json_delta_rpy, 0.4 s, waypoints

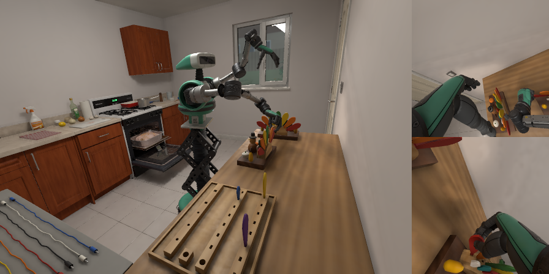R 535 -191 1007, -10 -58 -81, 96 -27 8, 0, tips 15 37 124, 24 51 125, 5 53 125, -10 43 56, -22 42 51. L 491 -40 1394, 0 0 -100, -100 0 0, 96, tips 15 12 123, 21 -106 124, 4 -106 125, -13 -107 122, -28 -104 102. Base. Camera 423 -1414 1402, -25 91 -33, 97 24 -8

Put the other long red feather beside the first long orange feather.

{"right": {"position": {"x": 0.4, "y": -2.5, "z": -0.9}, "rotation": {"roll": 0.4, "pitch": -0.1, "yaw": 0.7}, "thumb": {"thumb_x": 2.4, "thumb_y": 22.3, "thumb_z": -9.1}, "index": {"index_x": -4.0, "index_y": -13.0, "index_z": -5.7}, "middle": {"middle_x": 0.2, "middle_y": -10.1, "middle_z": -5.8}, "ring": {"ring_x": -0.3, "ring_y": -0.5, "ring_z": 0.2}, "little": {"little_x": 0.7, "little_y": -0.9, "little_z": 0.9}}, "left": {"position": {"x": 0.0, "y": -0.3, "z": 0.0}}}
